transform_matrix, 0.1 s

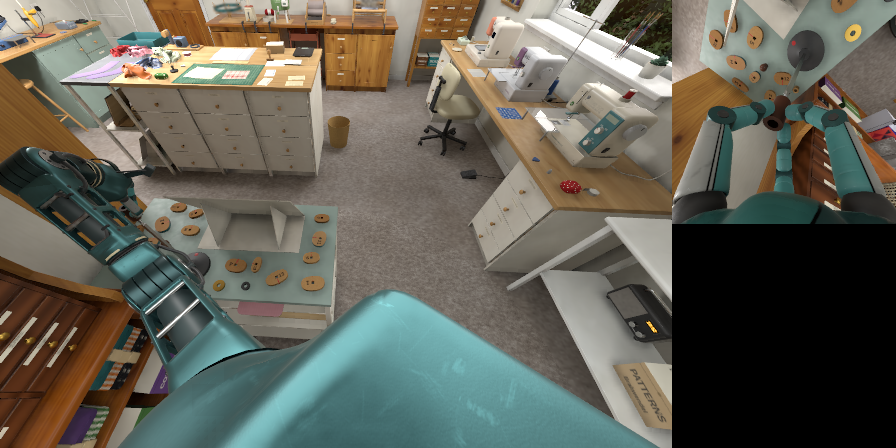R 733 -53 1130, 28 4 -96, -64 75 -15, 19, tips 0 -22 152, 9 5 150, -18 10 152. Base. Head -54 53. Camera 73 -60 1581, 35 -49 -80, -81 -58 0
matrix: -0.717 -0.639 0.277 0.733 -0.656 0.754 0.041 -0.053 -0.235 -0.153 -0.960 1.130; gripper: 0.019; thumb: 0.000 -0.022 0.152; index: 0.009 0.005 0.150; middle: -0.018 0.010 0.152
base: 0.000 0.000 0.000
head: -0.951 0.931

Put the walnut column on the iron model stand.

matrix: -0.718 -0.639 0.278 0.733 -0.656 0.754 0.040 -0.053 -0.235 -0.153 -0.960 1.122; gripper: 0.005; thumb: 0.000 -0.017 0.150; index: 0.009 0.006 0.150; middle: -0.012 0.007 0.149
